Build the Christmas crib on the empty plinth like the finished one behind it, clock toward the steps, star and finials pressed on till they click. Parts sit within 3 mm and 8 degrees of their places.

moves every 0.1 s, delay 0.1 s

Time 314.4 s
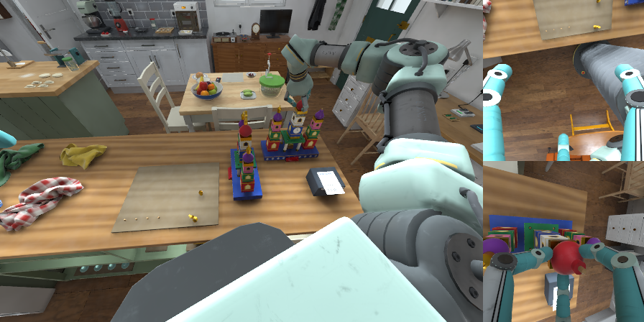C549 R562595410535589527590475465039t500475645i527516646m476513646e584535338 L403536278500600500590500545142t500582647i571459647m429459647e372506221 E474549

R501505498t501503499m521498492
R500507498t501503499
R499506498t501503499
R499505498t501503499
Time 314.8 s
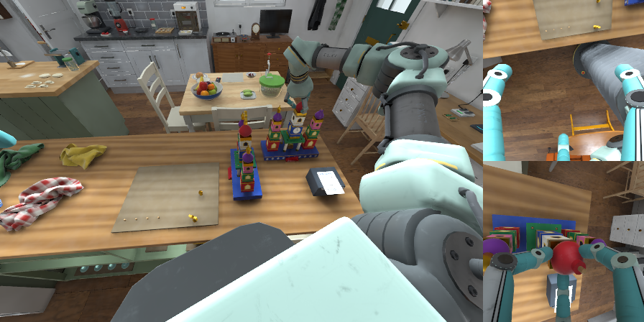C549 R562597410533590527591477465039t500475645i527516646m476513646e585536338 L403536278500600500590500545142t500582647i571459647m429459647e372506221 E474549

R500502499t501502499
Rt501502499i475492489
Rt501502499
Rt501502499
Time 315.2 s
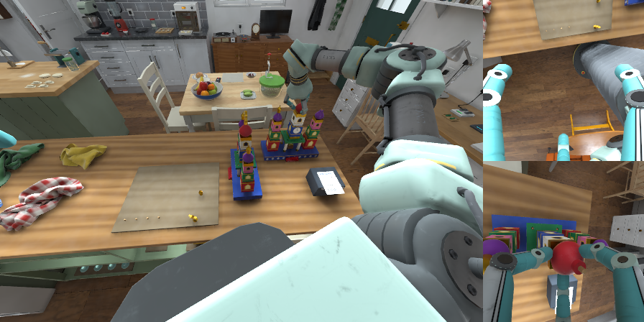C549 R562598410533590527591477465039t500475644i527516646m476513646e585537338 L403536278500600500590500545142t500582647i571459647m429459647e372506221 E474549

Rt501502499
Rt501502500i479492492m518497494
Rt500501500i491497497m508499498
Rt500499500i500501500m499500500
Rt500498500i501501500m498501500
Rt500497500i502502500m497502500
Rt500496500i503502500m497502500
Rt500489501i508505500m491506500
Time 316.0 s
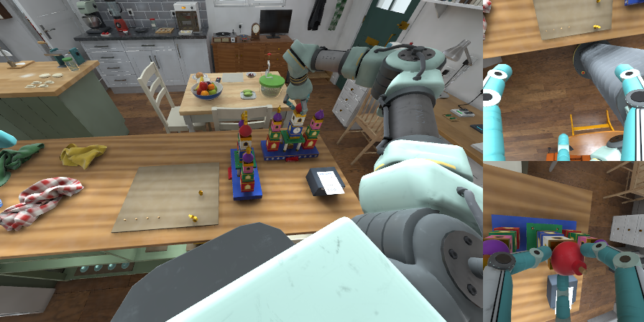C549 R562599410533590527591477465044t500473645i529517646m473514646e585537338 L403536278500600500590500545142t500582647i571459647m429459647e372506221 E474549

Rt500488501
Rt500490502i504502501m493505501
hold
R499497498
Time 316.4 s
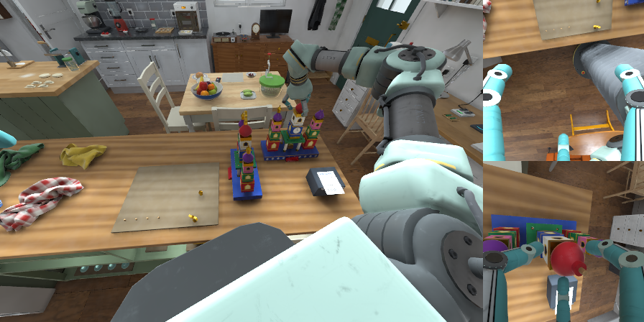C549 R562599410533590527591477465064t500461646i536521646m465519646e585537338 L403536278500600500590500545142t500582647i571459647m429459647e372506221 E474549

R498488496t500499500
R495477494
R488464487500499500500
R479458479500498500500
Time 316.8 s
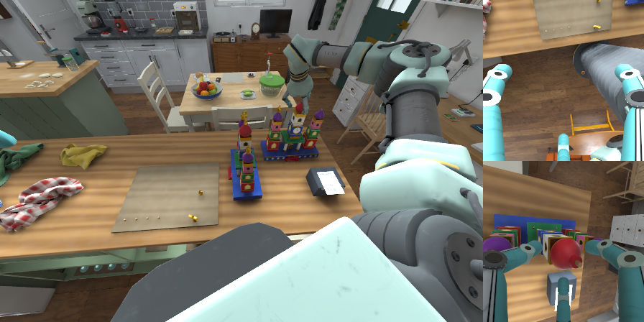C549 R561594409533590527591477466066t500459647i536521647m464521647e585535337 L403536278500600500590500545142t500582647i571459647m429459647e372506221 E474549

R469458471499494501500
R463462465498490502500
R459467461497486503500
R458471460497485504500
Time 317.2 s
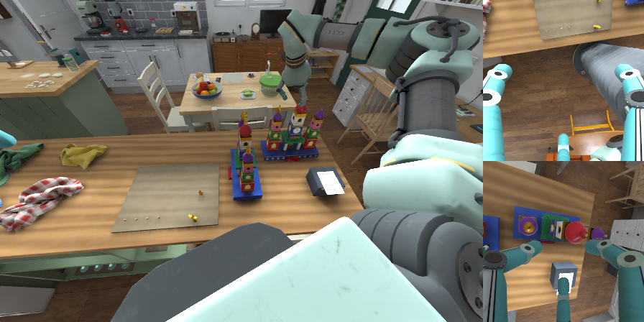C549 R552581401530591529593478472066t500459646i536521647m464521647e586527335 L403536278500600500590500545142t500582647i571459647m429459647e372506221 E474549

R457475460497485504500
R457477459496485504500
R455479459496485503500
R455480458496485503500
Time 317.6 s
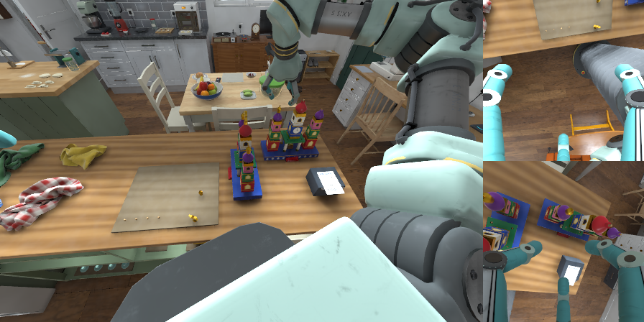C549 R533570384519593530598482494066t500459646i536521647m464521647e585521333 L403536278500600500590500545142t500582647i571459647m429459647e372506221 E474549

R455483458496485503500
R455486457496485503500
R454490457496485503500
R454494457495485502500
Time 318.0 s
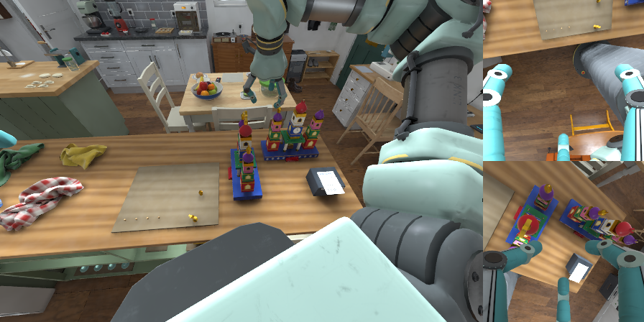C549 R516565369510595529598485514066t500459646i536521647m464521647e580515333 L403536278500600500590500545142t500582647i571459647m429459647e372506222 E474549

R454499458495484502500
R454504458495484502500
R455511459495485502500
R457519460495485502500
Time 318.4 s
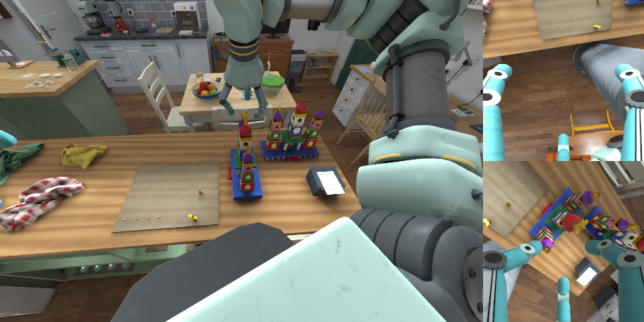C549 R499565353502597524593489535066t500459646i536521647m464521647e569513336 L403536278500600500590500545142t500582647i571459647m429459647e372506222 E474549

R460528462495485502500
R464535465495485502500
R468542469495485501500
R471546472495484501500
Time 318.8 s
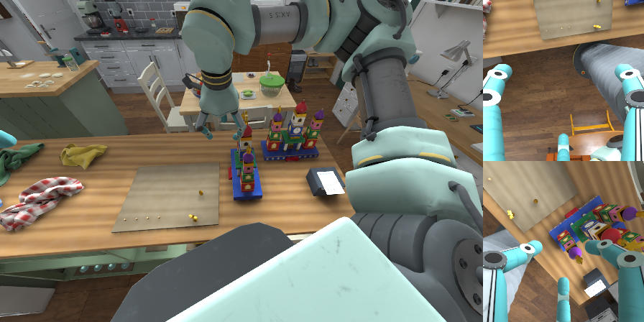C549 R484576339497598518585493552066t500459646i536521647m464521647e556518341 L403536278500600500590500545142t500582647i571459647m429459647e372506222 E474549

R473549474495484501500
R474550475495485501500
R474551475496485500500
R474551475496485500500
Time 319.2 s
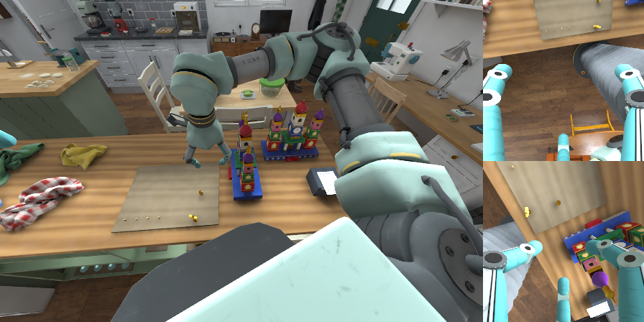C549 R474593330494599512574496567066t500459646i536521647m464521647e544529345 L403536278500600500590500545142t500582647i571459647m429459647e372506221 E474549

R474550475496484500500
R474550476495485500500
R475551476495485499500
R476552477495485499500e467542496
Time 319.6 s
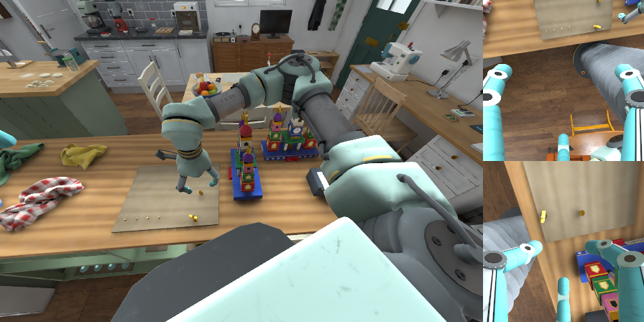C549 R463615320493600504558501582066t500459646i536521647m464521647e532543346 L403536278500600500590500545142t500582647i571459647m429459647e372506221 E474549

R478552479496484499500e471542494
R481551482496485499500
R486546486496485499500
R490541490497487499500
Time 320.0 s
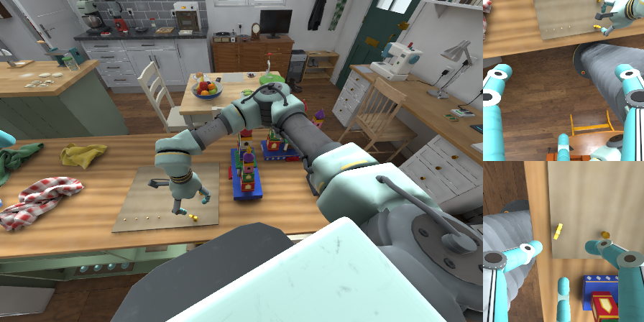C549 R455634312496600497540504591066t500459646i536521647m464521647e520557344 L403536278500600500590500545142t500582647i571459647m429459647e373506221 E474549

R495533494498491500500
R498527496
R500516498
R501507499500500500500
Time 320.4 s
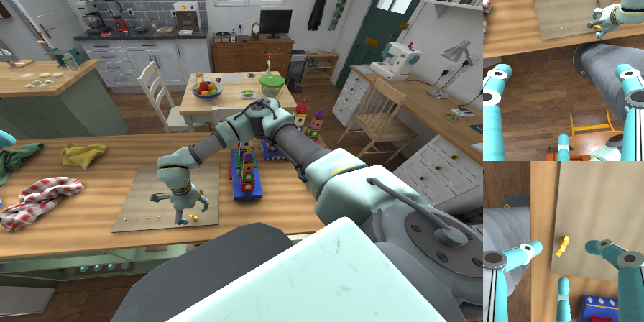C549 R452646310497600494531507595066t500459646i536521647m464521647e515566342 L403536278500600500590500545142t500582647i571459647m429459647e373506222 E474549

hold
hold
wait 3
R503498500
hold
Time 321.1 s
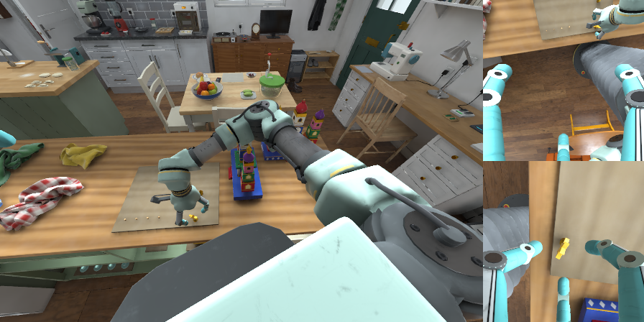C549 R452648310497600494531507595066t500459646i536521647m464521647e515568341 L403536278500600500590500545142t500582647i571459647m429459647e373506222 E474549

hold
hold
R501510499t500502500i497498500m503499500
R501520499t500511500i490494500m510494500
R501525499t500504500i494496499m506496499
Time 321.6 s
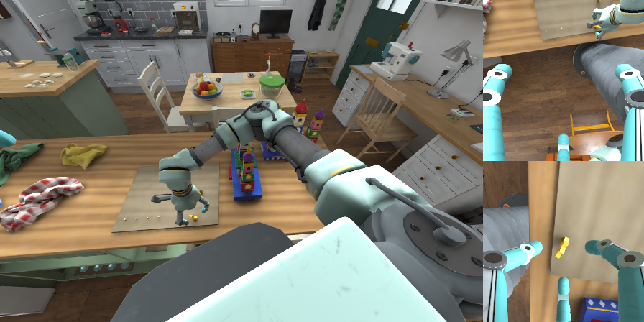C549 R452648310497600494531507595066t500459646i536521647m464521647e515568341 L403536278500600500590500545142t500582647i571459647m429459647e372506222 E474549

R501520500t500520494i476486490m524486490
R501511499t500504500i496497500m504498500
Rt500513497i485491495m515492495
R501499499t500523490i474485485m526485485
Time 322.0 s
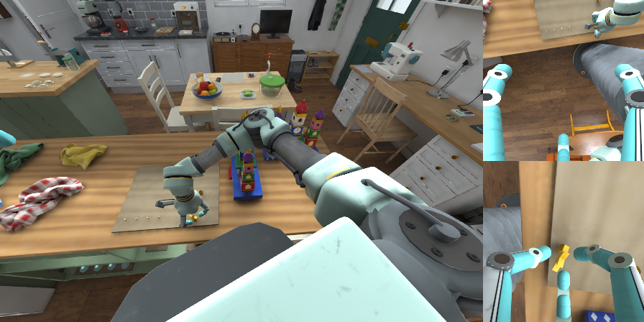C549 R452657310497600494531507595029t500475644i518510642m481511642e515574340 L403536278500600500590500545142t500582647i571459647m429459647e373506222 E474549

Rt500497502i505503503m495503503
Ri513508506m487507506
Rt500484506i520510509m480510509
Rt500493502i510506503m490505503
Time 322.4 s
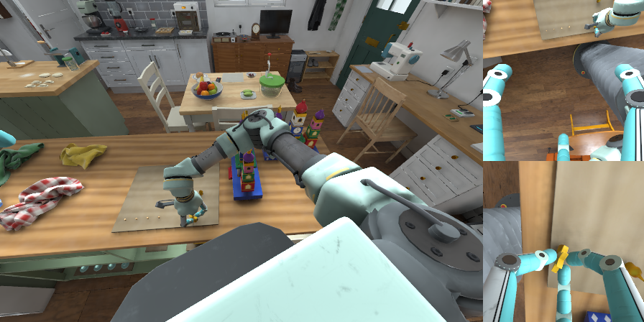C549 R452657310497600494531507595013t500481643i510507641m490507641e515574340 L403536278500600500590500545142t500582647i571459647m429459647e372506222 E474549

Rt500499500i503502500
hold
Rt500506500i495497500m505497500
R502499499500499501500i496497500
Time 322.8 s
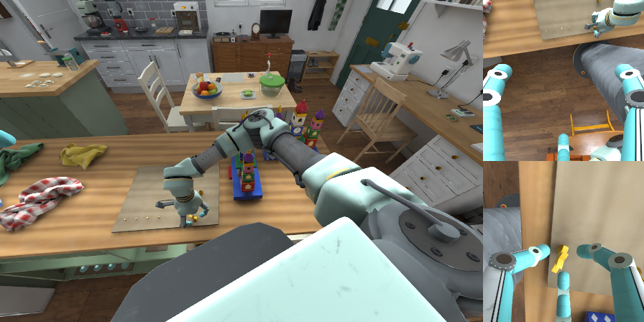C549 R452657310497600494531507595043t500470647i525515647m475515647e515574340 L403536278500600500590500545142t500582647i571459647m429459647e373506222 E474549

Rt500505500i496497500m505497500
Rt500506500i495497500m505497500
Rt500506500m505497500
Rt500506500i495498500m505497500
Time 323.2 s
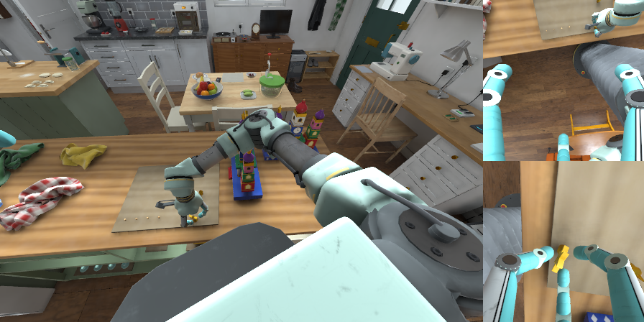C549 R452657310496600494530507595030t500477647i521512647m480511647e515574340 L403536278500600500590500545142t500582647i571459647m429459647e372506222 E474549

Rt500506500i495497500m505497500
Rt500506500i495497500m505497500
Rt500506500i495497500m505497500
Rt500506500i495497500m506497500
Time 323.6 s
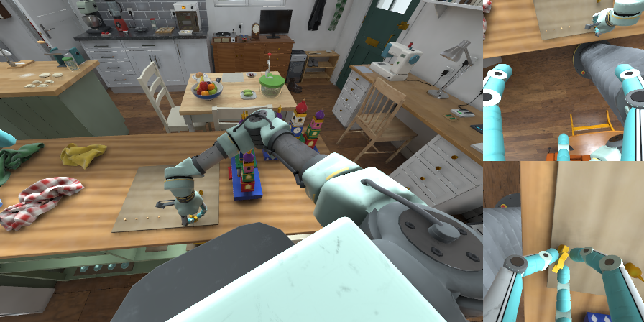C549 R452657310496600494530507595017t500484647i515509647m485508647e515574340 L403536278500600500590500545142t500582647i571459647m429459647e373506222 E474549

Rt500501499i495497499m502499499
Ri494496499
R501499499i494496499
Rt500511495i490494494m512493494
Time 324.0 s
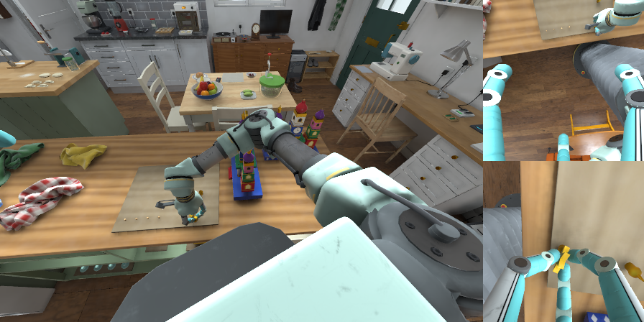C549 R452657310496600494530507595011t500485647i511507647m488508647e515574340 L403536278500600500590500545142t500582647i571459647m429459647e372506222 E474549

Rt500528484i473483477m530482476
R502496499t500539470i461476455m541475455
R502484500500503500500t500541465i461475447m540474448
R503469501500506500500i461474449m538474450
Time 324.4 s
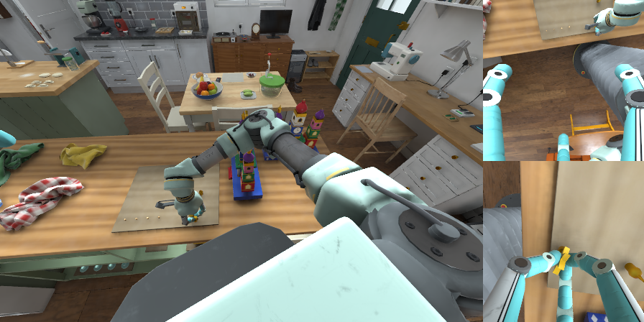C549 R452657310496600494530507595003t500488646i506506645m495506645e515574340 L403536278500600500590500545142t500582647i571459647m429459647e373506222 E474549

R504455503500511500500t500539467m538474450
R507449504500516500500t500538467
R510446506500520500500
R513447508500521500500
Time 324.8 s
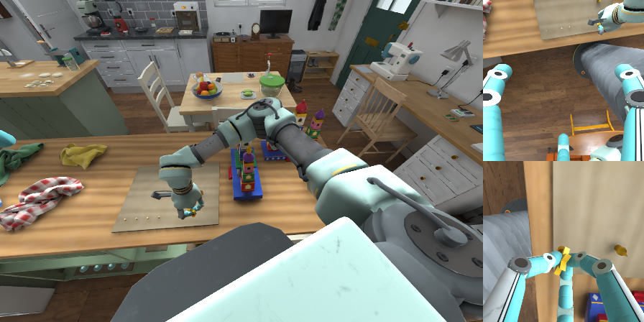C549 R453643311496600495542507591002t500490645i505507645m496507644e517565343 L403536278500600500590500545142t500582647i571459647m429459647e373506222 E474549

R516448511500521500500
R518450514501521500500e523474507
R521452516501522500500
R523453518500521500500
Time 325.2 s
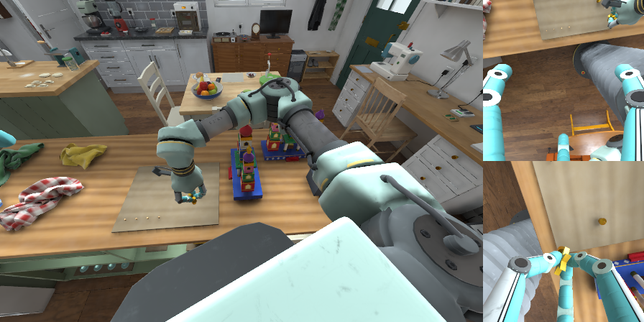C549 R458624315494600496565507576002t500490645i505507645m496507644e525554346 L403536278500600500590500545142t500582647i571459647m429459647e372506222 E474549

R525455520500521499500
R525456520500521499500
R526456520501521499500
R526456521501521500500
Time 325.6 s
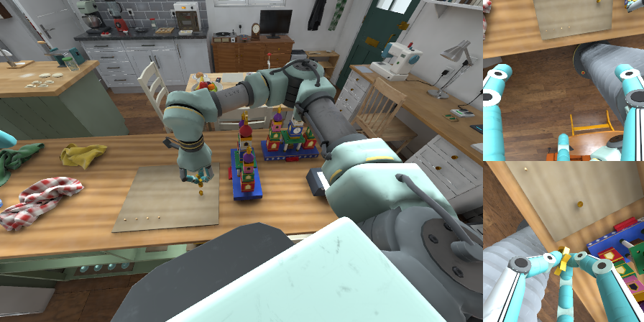C549 R466607323494600499583506555002t500490645i505507645m496507644e536544347 L403536278500600500590500544142t500582647i571459647m429459647e372506221 E474549

R526456521501521500500
R526456521500521500500
R526456521500521499500
R526456521500521499500
